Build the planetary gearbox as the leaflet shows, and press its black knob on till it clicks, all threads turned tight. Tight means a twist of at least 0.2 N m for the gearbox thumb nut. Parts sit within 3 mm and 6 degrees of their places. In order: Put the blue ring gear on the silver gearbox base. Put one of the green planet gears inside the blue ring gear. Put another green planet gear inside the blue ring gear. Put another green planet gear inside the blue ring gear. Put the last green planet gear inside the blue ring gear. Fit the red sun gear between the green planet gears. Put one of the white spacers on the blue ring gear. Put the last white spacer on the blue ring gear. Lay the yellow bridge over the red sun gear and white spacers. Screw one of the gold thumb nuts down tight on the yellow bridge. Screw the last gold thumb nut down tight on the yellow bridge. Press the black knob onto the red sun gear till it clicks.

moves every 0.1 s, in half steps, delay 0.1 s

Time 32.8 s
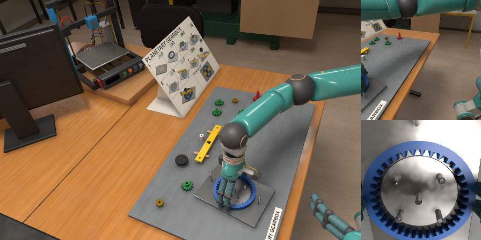C541 R516702395500600502443502418125t500425646i512568646m488568646e572648443 L573655345514527595599505484126t500575645i512426647m488426647e611695269

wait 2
Rt500508502i500494501m500495501
R500500500500498500500t500501500i500500501m500500501
Rt500498499i500502500m500501500
Rt500497499i500503500m500503500
Rt500496498i500503500m500503500
Rt500493496i500510497m500511497
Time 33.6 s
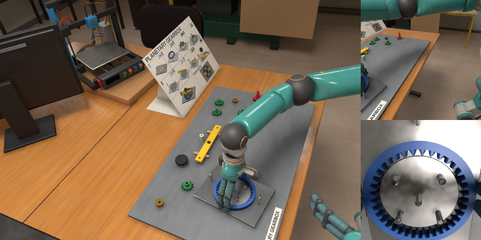C541 R516702395500600502444502417126t500423644i512571646m488571646e572648443 L573655344514527595599505484126t500575645i512426647m488426647e611695269

R500496500t500492495i500511496m500511496
R500492500t500496497
R500482500t500499499
R500472500
R500460500
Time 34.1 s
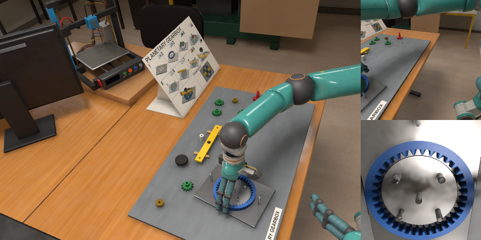C541 R516699395500600502444502417126t500417640i512582642m488582642e572646443 L573655344514527595599505484126t500575645i512426647m488426647e611695269

R500454500
R500460500e498472501
R500472500
R500486500
hold
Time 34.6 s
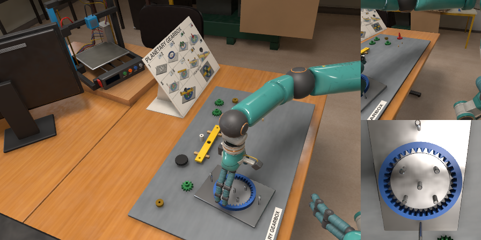C541 R516690395500600502444502417126t500417640i512582642m488582642e571641443 L573655344514527595599505484126t500575645i512426647m488426647e611695269

hold
R503488510t500504503i500496503m500496503
R506476521500502500500t500512505i500488505m500488505
R513478540499508504500m500487504
R519490557501516510500t500510503i500488503m500487503
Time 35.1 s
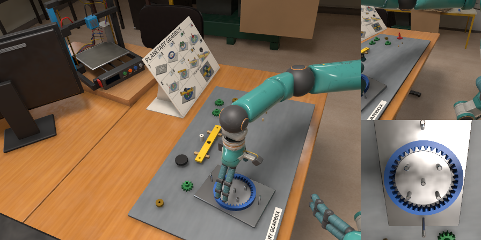C541 R517686398500600502443502418126t500423644i512576645m488576645e572640448 L573655344514527595599505484126t500575645i512426647m488426647e611695269

R523496579502522514500i500489501m500488501
R527498592500526515500i500488500m500488500
R529500600500526515500t500503500i500489500m500489500
R531502601500526515500t500509500i500489500m500489500e546502602
R531500601502526514500t500510500i500488500m500488500e553496598
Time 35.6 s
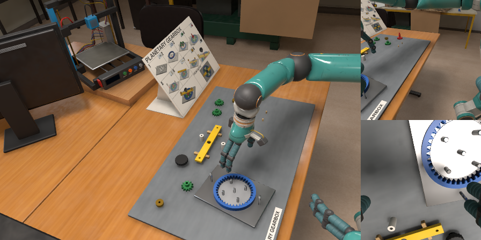C541 R524686421487599504427493432109t500432646i512559647m488557647e581643476 L573655344514527595599505484126t500575645i512426647m488426647e611695269

R531500601502526514500t500510500i500488500m500488500
R531502601500526515500t500509500i500489500m500489500
R531500601500526516500t500508500i500488500m500488500
R531500601502526516500t500509499i500488500m500488500
R531500599502526514500t500509499i500488500m500488500
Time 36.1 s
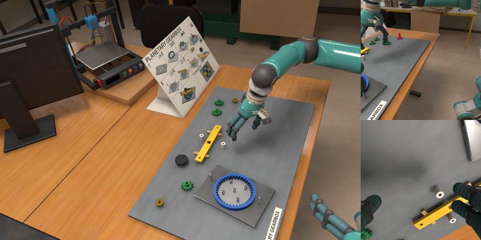C541 R532686448474596509415481451078t500446646i512542647m488541647e599642499 L573655345514527595599505484126t500575645i512426647m488426647e611696269

R530500597500526515500t500510500i500488500m500488500e581474561
R530502597500526516500t500510500i500488500m500488500
R528506588502522514500t500510500i500488500m500488500
R523514579501518510500t500511500i500494500m500494500
R520524573500512506500t500512500i500494500m500495500
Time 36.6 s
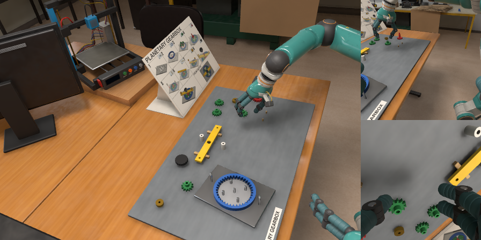C541 R540686473464592517409470471047t500460646i512525647m488524647e620635512 L573655345514527595599505484126t500575645i512426647m488426647e611696269

R520530567501504502500t500512500i500496500m500497500
R516528552t500512500
R509522535t500502499i500497499m500497499
R504512515t500505498i500495498m500495498
Rt500502500i500499500m500499500
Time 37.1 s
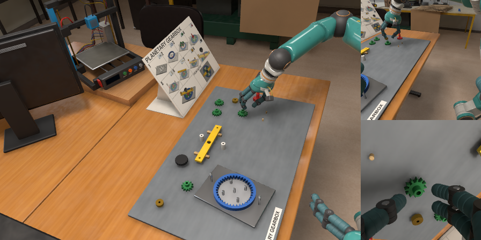C541 R544693487463591518409468474029t500475646i512520647m488520647e629632515 L573655345514527595599505484126t500575645i512426647m488426647e611696269

R500500500t500506499i500497499m500497499
Rt500509498i500495499m500495499
Rt500502501i500502501m500502501
R497502503497500495500t500501500i500500501m500501500
R494506508494500487500t500497502i500504501m500505501
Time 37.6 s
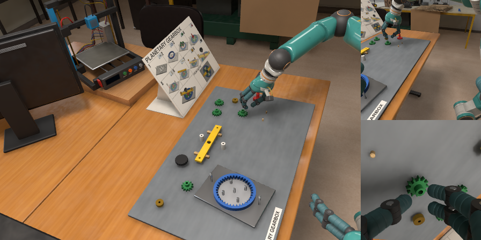C541 R544693487463591518409468474019t500481644i512517646m488516646e629632515 L573655345514527595599505484126t500575645i512426647m488426647e611696269

R490510511491500482500
R487514512489500476500
R485514514486500471500
R485516514485500469500i500501500
R489514511486500473500
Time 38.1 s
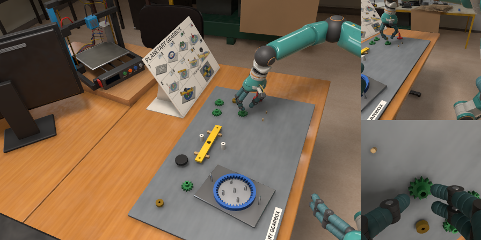C541 R542696490481598509404483476024t500479646i512519646m488520646e622637513 L573655344514527595599505484126t500575645i512426647m488426647e611696269

R490512509489500476500
R492512508493500483500
R493516506495500491500
R495520505
R499520502
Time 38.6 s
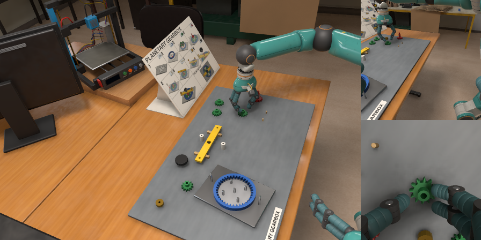C541 R539700492500600500403500477024t500478646i512520646m488520646e612642508 L573655344514527595599505484126t500575645i512426647m488426647e611696269

R500514500500500500500
R500506500
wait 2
Rt500505500i500495500m500496500
hold
Rt500505500m500496500
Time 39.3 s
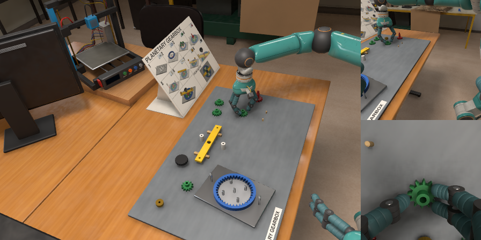C541 R539703493500600500403500477021t500480646i512518647m488519646e612643508 L573655344514527595599505484126t500575645i512426647m488426647e611696269

Rt500505500i500495500m500496500
Rt500505500i500495500m500496500
Rt500505500i500495500m500496500
Rt500505500i500495500m500496500
Rt500501500i500499500m500496500
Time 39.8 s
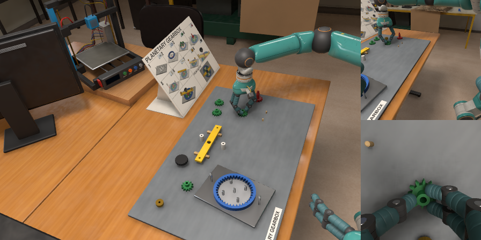C541 R539703493500600500403500477008t500487646i512512647m488513646e612643508 L573655344514527595599505484126t500575645i512426647m488426647e611696269

Rm500495500
Rt500504498i500497498m500499499
Rt500508497i500494498m500498499
Rm500498498
R500488500m500496498
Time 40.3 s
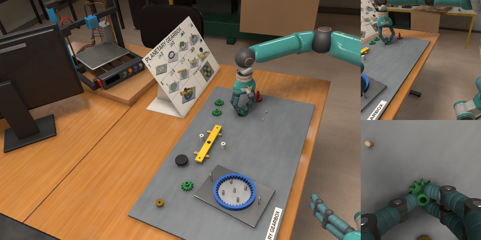C541 R539703493500600500403500477006t500489646i512511647m488512647e612643508 L573655345514527595599505484126t500575645i512426647m488426647e611696269

R500468500
R498444494e500472500
R497424482
R494426456500502500500
R489450422500504500500
